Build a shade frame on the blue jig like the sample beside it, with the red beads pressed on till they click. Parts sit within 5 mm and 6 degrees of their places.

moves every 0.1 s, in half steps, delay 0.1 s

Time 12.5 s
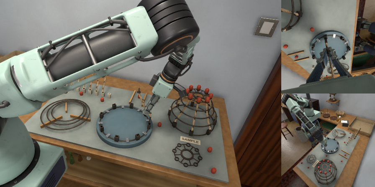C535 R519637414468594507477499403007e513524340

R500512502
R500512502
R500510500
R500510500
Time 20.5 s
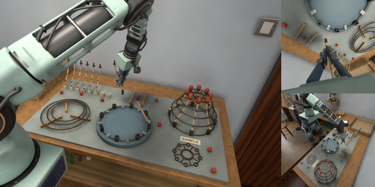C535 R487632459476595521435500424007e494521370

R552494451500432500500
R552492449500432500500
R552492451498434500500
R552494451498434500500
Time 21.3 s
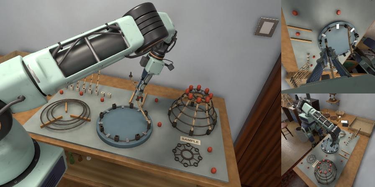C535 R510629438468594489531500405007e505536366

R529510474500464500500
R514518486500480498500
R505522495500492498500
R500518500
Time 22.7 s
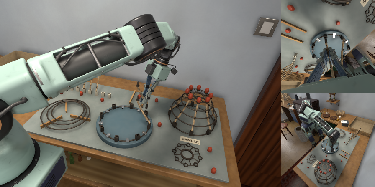C535 R516636433471594481552499415007e505543369

R500512500
R500512500
R500512500
R500510500
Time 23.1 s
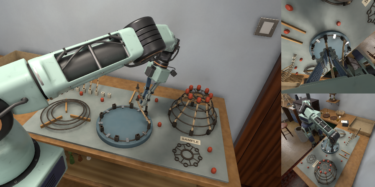C535 R516638433471594481552499415007e505544369

R500512500
R500510500
R500510500
R500510502
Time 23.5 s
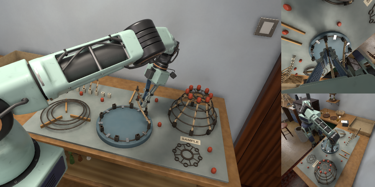C535 R515641433471594481552499415007e505545369

R500512500
R502512500
R502512500
R500512502
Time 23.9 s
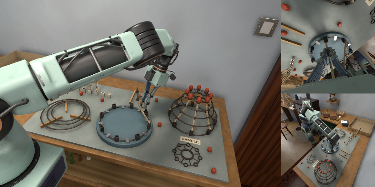C535 R516644433471594481552499415007e505547370

R500512502
R502510500
R502508500
hold
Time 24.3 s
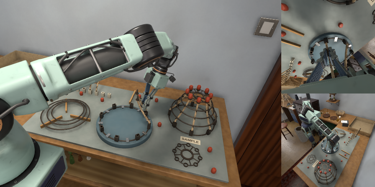C535 R515646433471594481552499415007e505549370

hold
R502502500500500500516
hold
hold
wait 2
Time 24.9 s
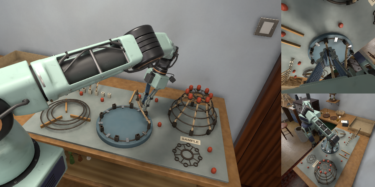C535 R516646433471594481552499415009e505549370

R498500500
R500496502
R504486503
R509470505
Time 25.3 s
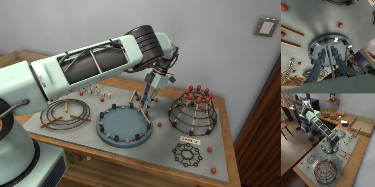C535 R516646433471594481552499415023e505549370

R515448510500502500500
R518426516500504500500
R513410525500514500500
R504404534500526500500e489478507
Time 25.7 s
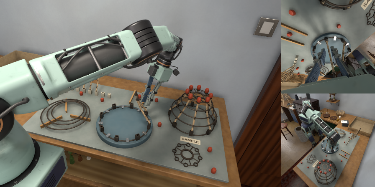C535 R519633436470594482550499413023e503544372

R485416540500540500500
R465438541500552500500
R449462541500560500500
R441478540500564500500
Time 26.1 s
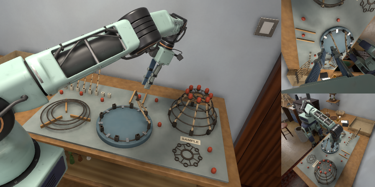C535 R514617444467594493519499402023e502535369

R436494538500564500500
R434502539500564500500
R432510537500564500500
R432514535502562500500
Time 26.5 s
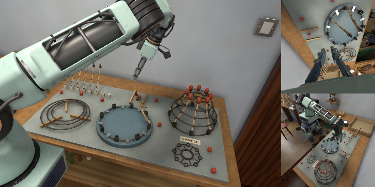C535 R500616453469595509471499404023e500523365

R432516535502562500500
R432520535500564500500
R432524535500562500500
R432526537500560500500
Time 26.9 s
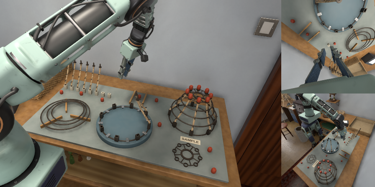C535 R486620460477595522431500428023e491513368

R430528537500560500500
R432530535498560500500
R430534535498560500500
R434536537500560498500
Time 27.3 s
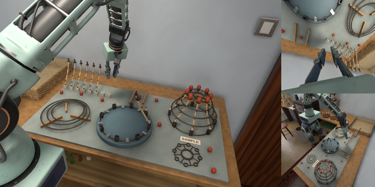C535 R470627468489595530406500466023e473508378

R436540536500558498500
R438544538500556500500
R446552539498548500500
R456558536498540500500
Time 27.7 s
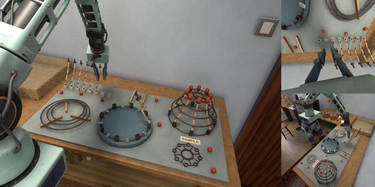C535 R458634476501595532400500503023e455510388

R477558529500524500500
R495554521502510500500
R504544514
R501532510
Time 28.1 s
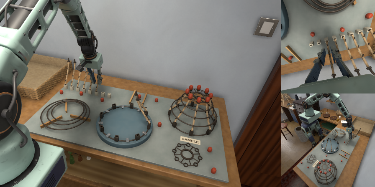C535 R452647482508595530403500523023e444521397

R501520506
R500512502
hold
hold
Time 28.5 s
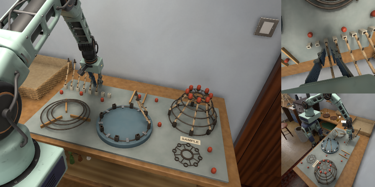C535 R452652484508595530403500523023e444525399

R502500500500500500477
hold
R500500500
hold
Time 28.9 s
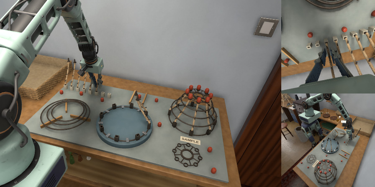C535 R453652484508595531403500523013e444525399

hold
hold
hold
R500492500
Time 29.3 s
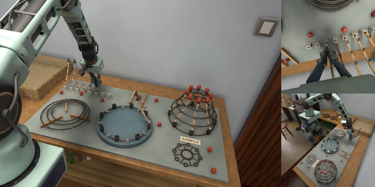C535 R453652484508595531403500523007e444525399

R500478502
R500464502e507478489
R500450500e508468485
R504448485500498500500
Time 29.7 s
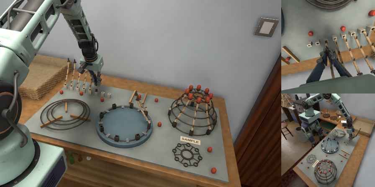C535 R453648484508595530403500523007e444523398

R511454462500492500500
R524464434500484500500
R535470411500478500500
R541478398500476500500
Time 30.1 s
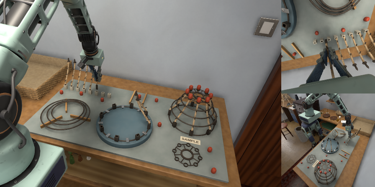C535 R455638476506595531401501517007e448511391

R547484395500474500500
R551488397498474502500
R556488398498474502500
R558490398500474500500
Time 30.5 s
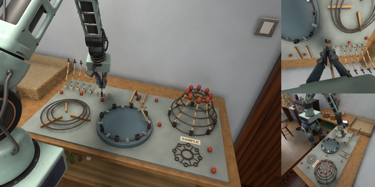C535 R465634454500595533400501498007e463499376

R560490404500474500500
R565490405498476500500
R569490407498474502500
R571490406500474502500
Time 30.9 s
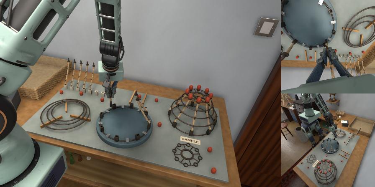C535 R481631429493595531403501477007e485495352

R575490408500474502500
R578492414500476500500
R580494417500476500500
R574498428500478500500
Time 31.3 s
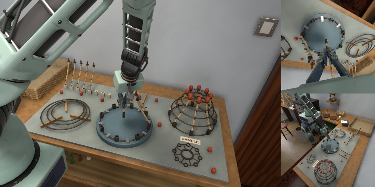C535 R495629412487595530408500460007e496497334

R559504444500484500500
R538514467500490500500
R519522488
R507522495
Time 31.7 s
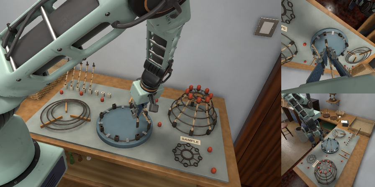C535 R507630399483594529414500449007e504503318

R500514500
R500508500
R500502500
hold
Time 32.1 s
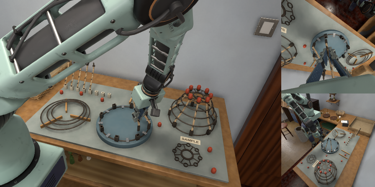C535 R508634399483594528414500448007e506505319

hold
R500500500500498500500
R500504500
R500508500500500500500
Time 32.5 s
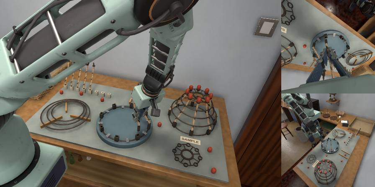C535 R508634399483594528415500448007e506505319

R500510500
R498512500500500498500
R498512498
R500510498
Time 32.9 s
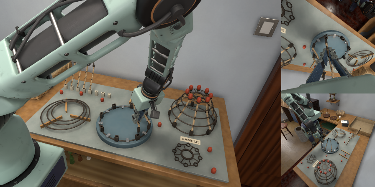C535 R508636399483595528415501448007e506506320

R500510500
R500512502
R500512500
R500510500
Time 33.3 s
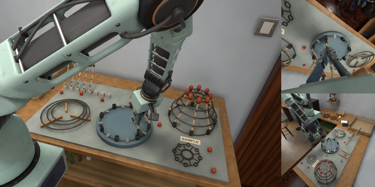C535 R508639399483595528415500448007e507507322

R500510500
R500512500
R500512500
R500512500
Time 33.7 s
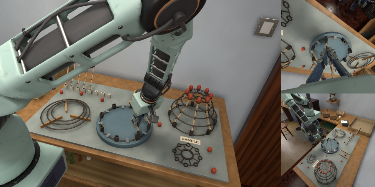C535 R508641399483595528415500448007e508508323

R500510500
R500510500
R502512500
R500512500
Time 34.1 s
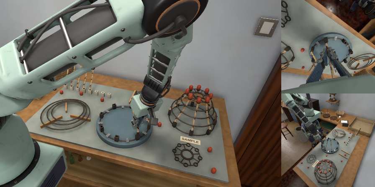C535 R508644399483595528415501448007e509510324

R500510500
R500510500
hold
hold
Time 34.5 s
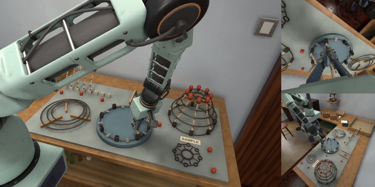C535 R508646399483595528415500448007e510511325

hold
R500500500500500500516
hold
hold
hold
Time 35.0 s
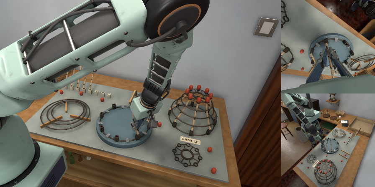C535 R508646399483595528415500448016e510512325

hold
hold
R502494498
R503482494
R507460489
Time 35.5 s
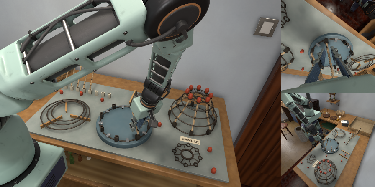C535 R508645398483595528415500448023e510511325

R510438483
R507416489500504500500e468454456
R496400502498508500500e455444465
R481396527498514500500e446438491
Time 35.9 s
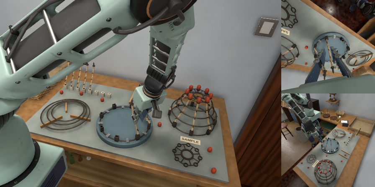C535 R510630396484595528414501450023e505504317

R462408553500520502500e442440519
R447430573500522502500e445450545
R437450589500524502500
R431470595500526500500
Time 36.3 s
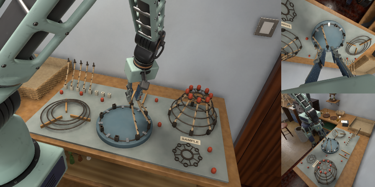C535 R499611411489595530406501465023e489489324

R430484598500526500500
R428496596500526500500
R427508594500526500500
R425516594500524500500
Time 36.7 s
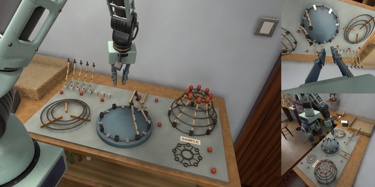C535 R483609432496595531401501485023e478486344

R425524592500524500500
R423532592500524500500
R425538590500522500500e447532593
R425544588500520500500e445542592
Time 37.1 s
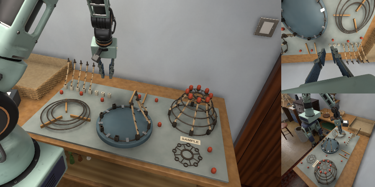C535 R469615450501595531400501500023e469489360

R428550586502520500500e439548588
R428558584502520500500
R430566582502518500500
R439572576500514500500
